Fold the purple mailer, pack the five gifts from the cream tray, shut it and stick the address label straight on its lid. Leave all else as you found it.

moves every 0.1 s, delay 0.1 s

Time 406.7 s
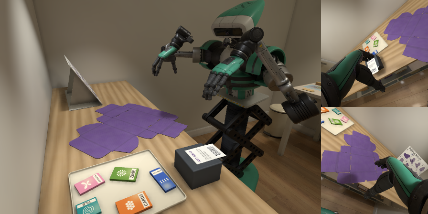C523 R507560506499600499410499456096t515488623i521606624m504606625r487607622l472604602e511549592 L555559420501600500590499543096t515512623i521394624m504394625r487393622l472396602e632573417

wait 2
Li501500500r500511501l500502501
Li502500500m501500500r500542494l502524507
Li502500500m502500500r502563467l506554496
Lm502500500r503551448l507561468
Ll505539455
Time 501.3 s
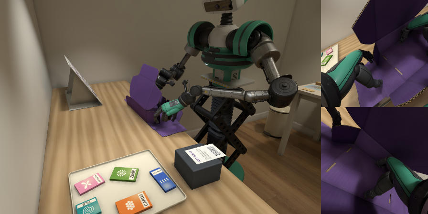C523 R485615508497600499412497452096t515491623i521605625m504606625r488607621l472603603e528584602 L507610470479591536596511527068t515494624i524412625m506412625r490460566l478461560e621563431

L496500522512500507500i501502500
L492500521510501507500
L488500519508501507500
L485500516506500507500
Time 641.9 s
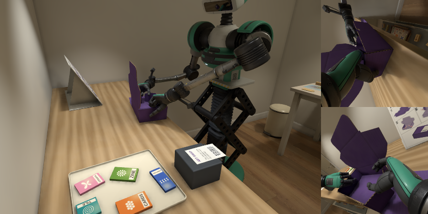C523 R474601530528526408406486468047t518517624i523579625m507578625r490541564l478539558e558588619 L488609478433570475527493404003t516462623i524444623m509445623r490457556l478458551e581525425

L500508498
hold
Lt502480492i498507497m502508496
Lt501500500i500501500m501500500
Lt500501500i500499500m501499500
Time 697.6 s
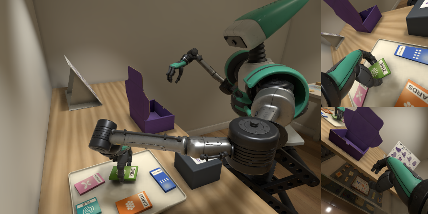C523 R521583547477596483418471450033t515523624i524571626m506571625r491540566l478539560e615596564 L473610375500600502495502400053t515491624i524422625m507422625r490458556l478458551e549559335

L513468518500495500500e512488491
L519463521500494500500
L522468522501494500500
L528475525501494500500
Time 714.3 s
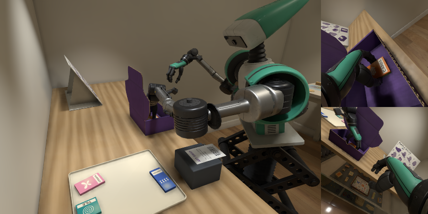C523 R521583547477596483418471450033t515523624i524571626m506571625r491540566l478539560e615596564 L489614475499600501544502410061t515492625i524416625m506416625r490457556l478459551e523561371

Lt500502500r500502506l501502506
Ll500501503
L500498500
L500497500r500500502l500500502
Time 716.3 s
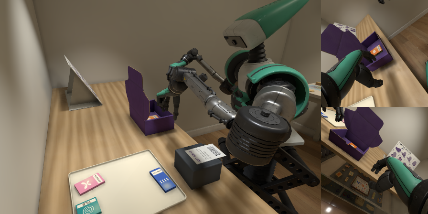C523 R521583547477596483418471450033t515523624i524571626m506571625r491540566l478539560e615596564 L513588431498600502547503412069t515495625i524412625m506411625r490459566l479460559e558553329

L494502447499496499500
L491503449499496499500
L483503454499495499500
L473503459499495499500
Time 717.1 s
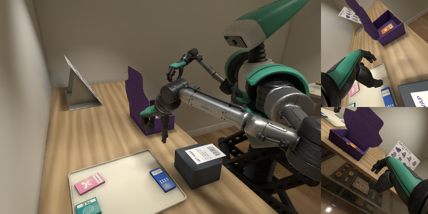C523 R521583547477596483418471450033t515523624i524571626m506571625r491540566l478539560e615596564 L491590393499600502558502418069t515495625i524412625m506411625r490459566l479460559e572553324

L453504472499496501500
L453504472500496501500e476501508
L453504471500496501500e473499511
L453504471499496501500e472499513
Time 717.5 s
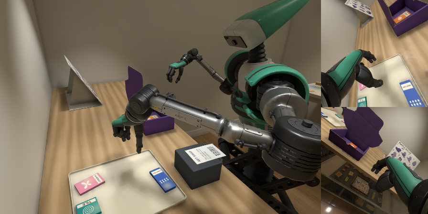C523 R521583547477596483418471450033t515523624i524571626m506571625r491540566l478539560e615596564 L471592381499600502562502422069t515495625i524412625m506411625r490460566l479460559e561554328

L456508473499497501500
L459512476499497501500
L463519478499497501500
L467524480499497501500
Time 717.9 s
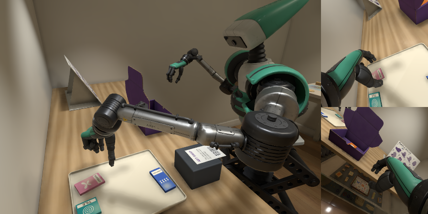C523 R521583547477596483418471450033t515523624i524571626m506571625r491540566l478539560e615596564 L455596371499600502565502424069t515495625i524412625m506411625r490459566l479460559e549555335

L477522485499497501500
L489511494
hold
hold
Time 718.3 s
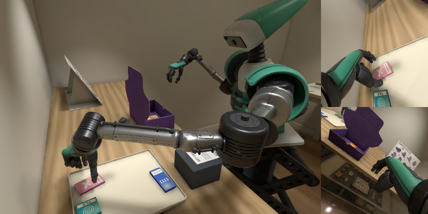C523 R521583547477596483418471450033t515523624i524571626m506571625r491540566l478539560e615596564 L447603366499600502567502426069t515495625i524412625m506411625r490460566l479460559e544557339

hold
L501511501t500498500i500502500m500501500
L501522501t500493500i500504500m500504500r500500499l500500499
L501523501t500498500i500501500m500501500r500501500l500501500
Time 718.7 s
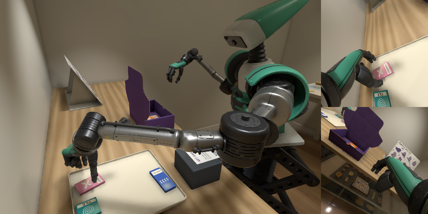C523 R521583547477596483418471450033t515523624i524571626m506571625r491540566l478539560e615596564 L447606367498600501567502426067t515494625i524412625m506412625r490460566l479460559e545558339

L500517501t500501500i500499500
L500513501m500498500r500500501
L501511500
hold
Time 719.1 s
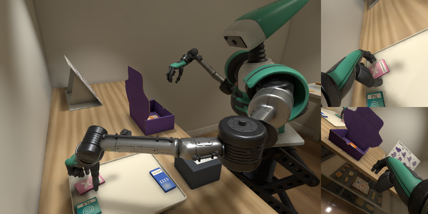C523 R521583547477596483418471450033t515523624i524571626m506571625r491540566l478539560e615596564 L447613367498600501567502426066t515493625i524413625m506412625r490460566l479461559e545561339

L500502499
Lt500501500
hold
Lt500498500i500503500m500503500
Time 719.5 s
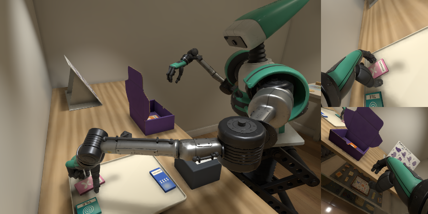C523 R521583547477596483418471450033t515523624i524571626m506571625r491540566l478539560e615596564 L447614367498600501568502426066t515494625i524413625m506412625r490460566l479461559e545561339

L501501499t500492500i500509500m500508500
Lt500489500i500512500m500512500
Lt500489500i500512500m500512500
Lt500489500i500505500m500505500
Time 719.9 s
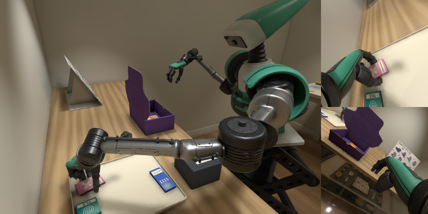C523 R521583547477596483418471450033t515523624i524571626m506571625r491540566l478539560e615596564 L447614367498600501568502426048t515487625i524425625m506424626r490460566l479461559e545561339

Lt500499500i500501500m500502500
Lt500496499i500501499r500500499
L499501500t501491499i500504500m500504499r500500497l501499498
Lt501487498i499506499m500506498
Lr500500497l501500497
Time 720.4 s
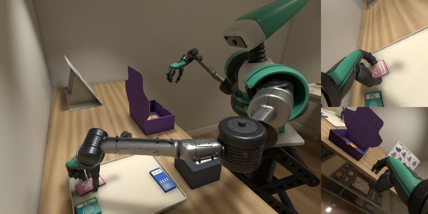C523 R521583547477596483418471450033t515523624i524571626m506571625r491540566l478539560e615596564 L447614367498600501568502426046t515486624i523426625m506425625r490460563l479461557e545561339

Lt501486498i499508499m500508498r500500497l500500498
Lr500500497l500500498
Lr500500497l500500498
L500500500r500500497l501499498
L501496500
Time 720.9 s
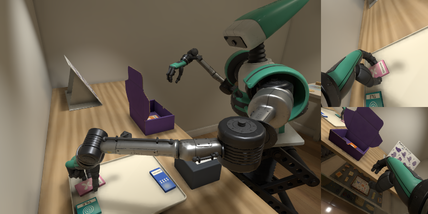C523 R521583547477596483418471450033t515523624i524571626m506571625r491540566l478539560e615596564 L447614367498600501568502426045t515486624i523426625m507426625r490460560l479460554e545561339

L501490501t500486499r500499497l500499498
L502484503e503491497
L505479506500501500500
L510473509500502500500t501485498i500506499m499506499r499499499l500499499
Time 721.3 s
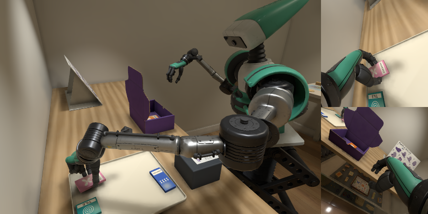C523 R521583547477596483418471450033t515523624i524571626m506571625r491540566l478539560e615597564 L449607369498600501567502426045t515486625i523427626m507426625r490459557l479459552e546558338

L515469513500502500500
L521468518501502500500
L526472520501503500500r500499499l500499499
L533479522500503500500
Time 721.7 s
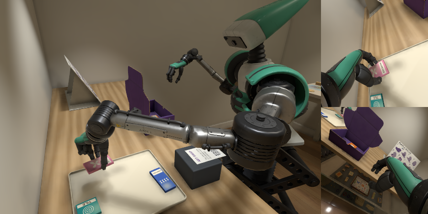C523 R521583547477596483418471450033t515523624i524571626m506571625r491540566l478539560e615597564 L457595375498600501564503424045t515486624i524426626m506426625r490458557l478458551e552555333

L539487523500503499500
L543491525501503499500
L545494526501503499500
L547496527501503499500
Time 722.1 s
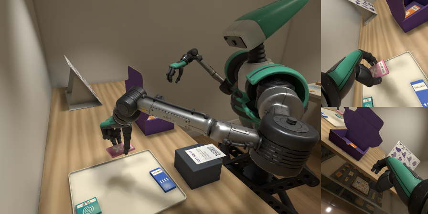C523 R521583547477596483418471450033t515523624i524571626m506571625r491540566l478539560e615597564 L478591387498600501561502421045t515486624i524426626m506425625r490458556l478458551e563554327

L547496527501504499500
L547496526501504499500
L547496526501503499500
L546496528501503499500
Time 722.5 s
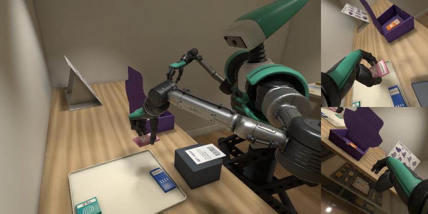C523 R521583547477596483418471450033t515523624i524571626m506571625r491540566l478539560e615597564 L496590397498600501558502418045t515486624i524426626m506425625r490458556l478458551e574553324

L543496530500504499500
L535497534500504499500
L526497539501504499500
L515497546501505499500
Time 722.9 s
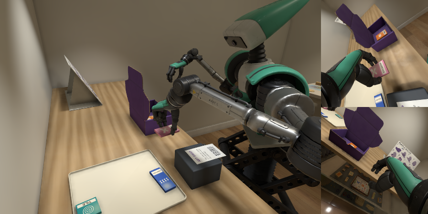C523 R521583547477596483418471450033t515523624i524571626m506571625r491540566l478539560e615597564 L511588411498600501553502415045t515486624i524426626m506425625r490458556l478458551e574553324

L507498551501505500500e455498515
L503499552501504500500e452496520
L501499551500504500500
L493501549500503500500
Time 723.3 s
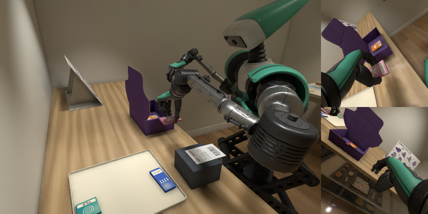C523 R521583547477596483418471450033t515523624i524571626m506571625r491540566l478539560e615596564 L513588435499600501547501412045t515486624i524426626m506425625r490458556l478458551e554552332

L483501548
L476503547501501500500
L473503546e462498541
L472503546500501501500e467497542
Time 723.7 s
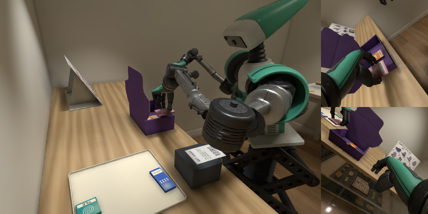C523 R521583547477596483418471450033t515523624i524571626m506571625r491540566l478539560e615597564 L504589453500600501546501411045t515486624i524426626m506425625r490458556l478458551e534551349

L473503545e471499544
L474505542e477501541
L476510537501500501500e483503535
L481516526
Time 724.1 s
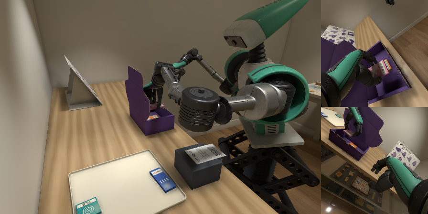C523 R521583547477596483418471450033t515523624i524571626m506571625r491540566l478539560e615596564 L493591472499600501545501411045t515486624i524426626m506425625r490458556l478458551e524551367

L486524515
L490529506
L495532500
L497528498
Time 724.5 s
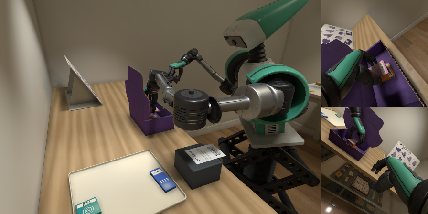C523 R521583547477596483418471450033t515523624i524571626m506571625r491540566l478539560e615596564 L489603476499600501545502411045t515486624i524426626m506425625r490458556l478458551e522557372

L498522498
L499517498500501500500
L500514499
hold
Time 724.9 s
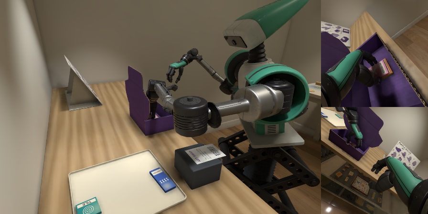C523 R521583547477596483418471450033t515523624i524571626m506571625r491540566l478539560e615596564 L488611476499600502544502410045t515486624i524426626m506426625r490458556l478458551e522561371

L501505499
hold
Li499507498m501507498r500499500
Lt501490499i499506499m500505499
L500504499t500496500i500502500m500502500
L500503499t500501500i500499500m499499500r500501500
L500501499t500501500i500498500m500498500
L500498499t500501500i500498500m500497500e499495500
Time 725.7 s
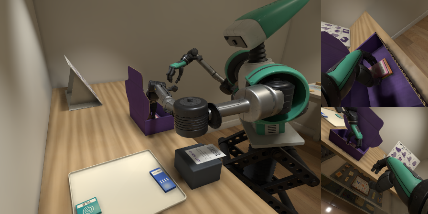C523 R521583547477596483418471450033t515523624i524571626m506571625r491540566l478539560e615596564 L488611475499600502544502410048t515488624i524425625m506425625r490458556l478458551e522561371

L501488500t500502500i500497500m500497501
L501476501t500505500i500493500m500493500r500500501l500501501
L503463501t500510500i500487500m500488500r500502503l501503503
L506457499t500507500m500489500r500501506l500501503
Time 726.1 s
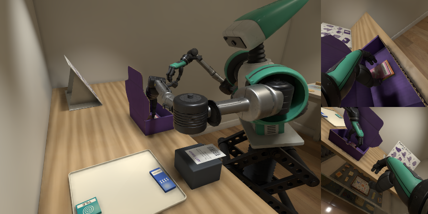C523 R521583547477596483418471450033t515523624i524571626m506571625r491540566l478539560e614597564 L489602476499600502544502410061t515493624i524417625m506417625r490459557l478459552e522556371

L512463489500499500500t500503500r500501504l501501505
L518474477r500500503l500501504e510487476
L522485464r500500502l500501502e517491464
L525493456r500500502l500500502
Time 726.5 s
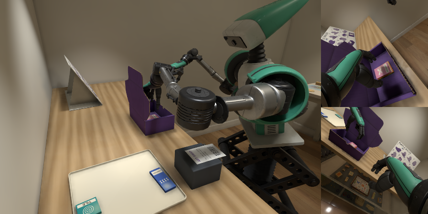C523 R521583547477596483418471450033t515523624i524571626m506571625r491540566l478539560e615596564 L496589467498600502545503411071t515496624i524411625m506410625r490460562l478461557e526551362

L527497453r500500502
L527498454r500500502
L527497454r500500502l500500501
L526497453r500500502
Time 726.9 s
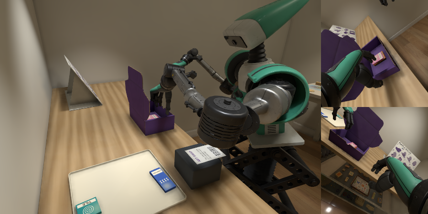C523 R521583547477596483418471450033t515523624i524571626m506571625r491540566l478539560e615596564 L509588444498600502545503411071t515496624i524411625m506410625r490460565l478460558e540552343

L521498452500499499500
L515499451l501500501
L507500449499499499500
L499501448499498499500l501501501
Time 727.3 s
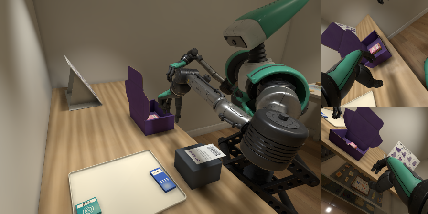C523 R521583547477596483418471450033t515523624i524571626m506571625r491540566l478539560e615596564 L514588426498600502546503411071t515496624i524411625m506410625r490460566l479460559e562553328

L493502448
L487503449499498499500
L480503452
L474503454499499500500
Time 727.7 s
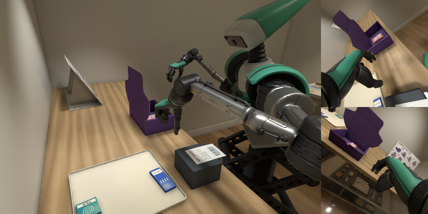C523 R521583547476596483418471450033t515523624i524571626m506571625r491540566l478539560e615596564 L509588404499600502548502413071t515496624i524411625m506410625r490460566l479461560e578552323

L469504457499499500500
L465504459499498500500
L464504460
L464503460499499500500
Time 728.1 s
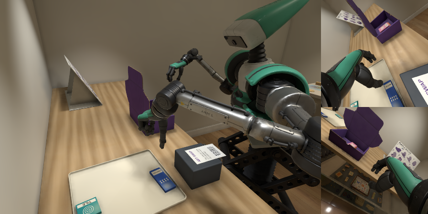C523 R521583547477596483418471450033t515523624i524571626m506571625r491540566l478539560e615596564 L494590386499600502550502413071t515496624i524411625m506410625r490460566l479461560e577553323

L464503461499499500500
L464504461499498500500
L464504461
L465503460
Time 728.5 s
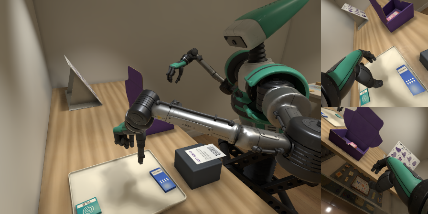C523 R521583547477596483418471450033t515523624i524571626m506571625r491540566l478539560e615596564 L477591367499600502551502414071t515496624i524411625m506410625r490460566l479461560e568554325

L465503461499499500500e475498509
L465505462499498500500
L467508464499498501500
L471516467
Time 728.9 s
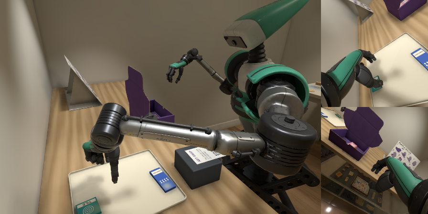C523 R521583547477596483418471450033t515523624i524571626m506571625r491540566l478539560e615597564 L464594353499600502553502415071t515496624i524411625m506410625r490460566l479461560e556554331

L474521471499499501500
L478524475
L487517486499499500500
hold
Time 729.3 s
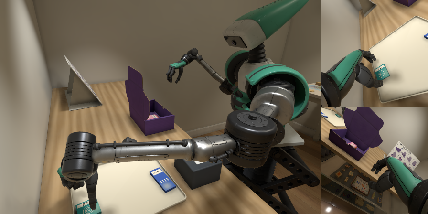C523 R521583547477596483418471450033t515523624i524571626m506571625r491540566l478539560e615597564 L454603343499600503554503416071t515496624i524411625m506410625r490460566l479461560e545556338

L500500500
hold
L500501500
L499512501499500500500
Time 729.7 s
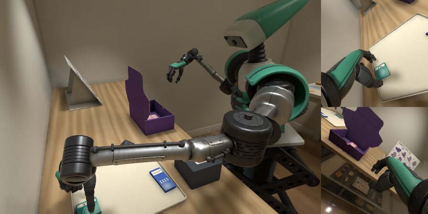C523 R521583547477596483418471450033t515523624i524571626m506571625r491540566l478539560e615596564 L454603343499600502554502416071t515496624i524411625m506410625r490460566l479461560e546556338

L499522502
L499522502
L500517500500500501500
L500513500
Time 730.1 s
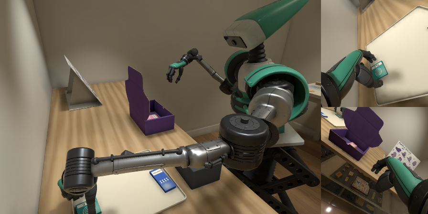C523 R521583547477596483418471450033t515523624i524571626m506571625r491540566l478539560e615597564 L454611344499600501554502416071t515496624i524411625m506410625r490460566l479461560e545559338

L500510500
L500506500
hold
hold
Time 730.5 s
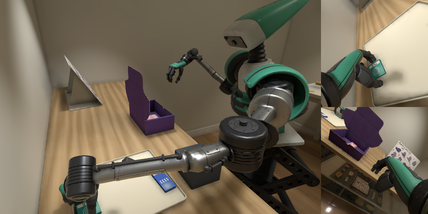C523 R521583547477596483418471450033t515523624i524571626m506571625r491540566l478539560e615596564 L454614344498600501554502416071t515496624i524411625m506410625r490460566l479461560e545560338

Lt500494500i500506500m500506500
L500501500t500489500i500511500m500511500
Lt500488500i500512500m500512500
Lt500488500i500505500m500507500
Lt501501500i500505500m500505500
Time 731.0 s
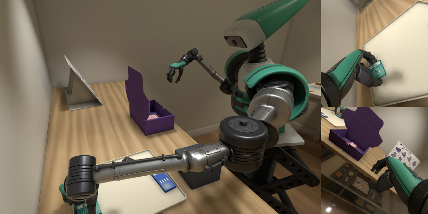C523 R521583547477596483418471450033t515523624i524571626m506571625r491540566l478539560e615597564 L454614343498600501554502416054t514489624i524421625m506420625r490460566l479461560e545560338

Lt501497500i500502500m500502500l500500499
Lt501491500i499504500m500504499r500500497l500500498
L501501500t501485499i499505500m500504499l501500497
Lr500500497
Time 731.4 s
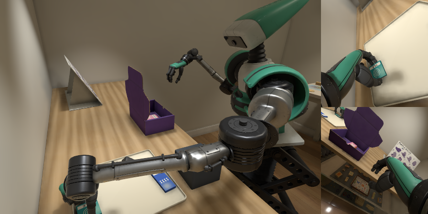C523 R521583547477596483418471450033t515523624i524571626m506571625r491540566l478539560e615597564 L454614344498600501554502416053t515490625i524422626m506422625r490460565l479461558e545560338

Lt501485498i500507499m500507498r500500497l501500497
Li500508499r500500497
Lr500500497l500500498
Lm500507499r500500497l500500498
hold
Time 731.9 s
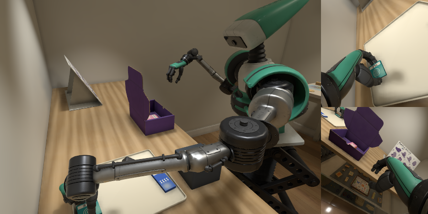C523 R521583547477596483418471450033t515523624i524571626m506571625r491540566l478539560e615597564 L454614344498600501554502416051t515488624i524422626m506422625r491460559l479461554e545560338

Lr500499497l500499498
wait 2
L500496500r499499499l500499499
L501491501
L502484503
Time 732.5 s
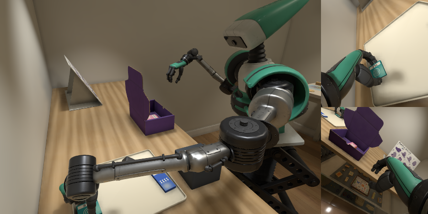C523 R521583547477596483418471450033t515523624i524571626m506571625r491540566l478539560e615597564 L454612344498600501554502416051t515488624i524422626m506422625r490459557l479459552e546560338

L505479506r500498499l500499499
L508472512
L512468518500501500500
L517468523
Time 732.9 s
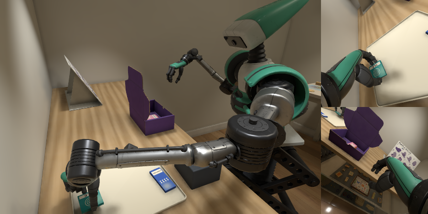C523 R521583547477596483418471450033t515523624i524571626m506571625r491540566l478539560e615596564 L456603348498600501554502416051t515488624i524422626m506422625r490457556l478459551e551556334

L522472527501501500500
L527480531501501500500
L532488535
L536493538501501499500
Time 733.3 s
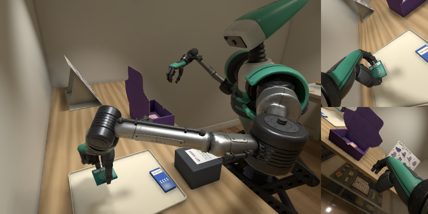C523 R521583547477596483418471450033t515523624i524571626m506571625r491540566l478539560e615596564 L467593360498600501552502415051t515488624i524422626m506422625r490457556l478458551e561554328

L538495539501502499500
L538497540
L538497540501501500500
L538497540501501500500
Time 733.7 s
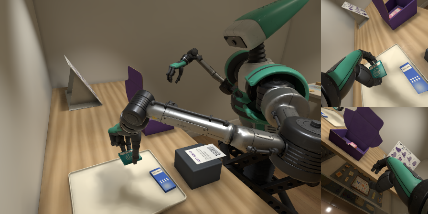C523 R521583547477596483418471450033t515523624i524571626m506571625r491540566l478539560e615596564 L483591376498600500551501414051t515488624i524422626m506422625r490457556l478458551e572553324

L539497540501502499500
L539497540501502499500
L538496541
L535496542501501500500
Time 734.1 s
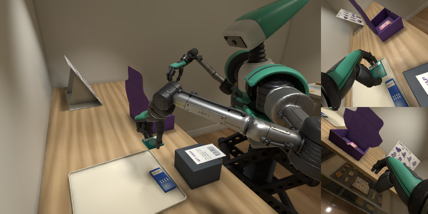C523 R521583547477596483418471450033t515523624i524571626m506571625r491540566l478539560e615596564 L502590396498600500549501413051t515488624i524422626m506422625r490457556l478458551e578552323

L531497544501502500500
L523497547501502499500
L516497550501502499500
L509498552501502500500e457500513
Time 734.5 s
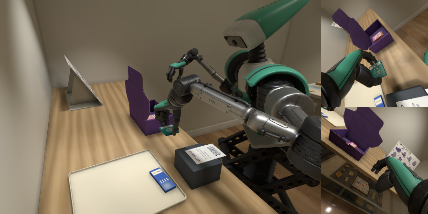C523 R521583547477596483418471450033t515523624i524571626m506571625r491540566l478539560e615596564 L512589413498600500548501412051t515488624i524422626m506422625r490457556l478458551e570553325

L504499553501502500500e451496521
L497499552
L489501551501501500500
L480502550501501500500
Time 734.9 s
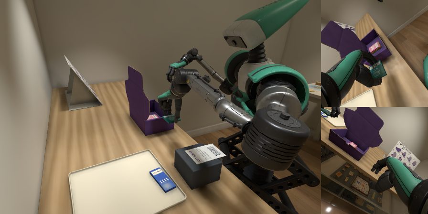C523 R521583547477596483418471450033t515523624i524571626m506571625r491540566l478539560e615597564 L511588438499600501546501411051t515488624i524422626m506422625r490457556l478458551e548552336

L475504548
L473504547e461499544
L472503547e467497543
L471503547e471498545
